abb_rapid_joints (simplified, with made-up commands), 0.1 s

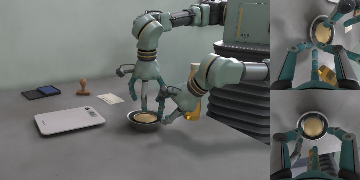R joints 81 26 -80 65 -141 123 -33, 595 -215 841, -11 -6 -99, -88 -47 13, 75, tips 0 -45 147, 39 23 146, -39 23 146. L joints 68 0 -67 51 -112 78 -76, 597 -140 804, -3 -64 -76, -3 -76 64, 15, tips 0 16 146, 14 -8 145, -13 -8 145. Torso joints 295. Camera 1297 238 1152, -77 -55 -31, -58 81 2
T_ROB_R: MoveAbsJ [81.4,25.6,-80.1,64.6,-141.3,123.2,-32.5], v10, fine, tool0;
T_ROB_R: g_MoveTo 74.5;
T_ROB_R: Set_thumb [0.0,-45.5,146.9];
T_ROB_R: Set_index [39.0,22.8,146.4];
T_ROB_R: Set_middle [-39.0,22.8,146.4];
T_ROB_L: MoveAbsJ [67.8,0.4,-66.6,50.6,-112.5,78.1,-75.5], v10, fine, tool0;
T_ROB_L: g_MoveTo 15.4;
T_ROB_L: Set_thumb [0.0,16.0,145.8];
T_ROB_L: Set_index [13.6,-7.9,145.2];
T_ROB_L: Set_middle [-13.3,-7.8,145.5];
Set_torso [295.1];

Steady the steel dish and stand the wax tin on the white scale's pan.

T_ROB_R: MoveAbsJ [80.0,25.4,-79.9,64.1,-141.5,121.7,-32.0], v60, fine, tool0;
T_ROB_R: g_MoveTo 75.3;
T_ROB_R: Set_thumb [0.0,-45.3,146.9];
T_ROB_R: Set_index [39.4,23.3,146.4];
T_ROB_R: Set_middle [-39.4,23.3,146.4];
T_ROB_L: MoveAbsJ [66.8,-1.4,-66.7,47.4,-112.2,76.6,-77.3], v150, fine, tool0;
T_ROB_L: g_MoveTo 13.1;
T_ROB_L: Set_thumb [0.0,13.3,146.9];
T_ROB_L: Set_index [12.4,-7.5,146.4];
T_ROB_L: Set_middle [-12.1,-6.9,146.6];
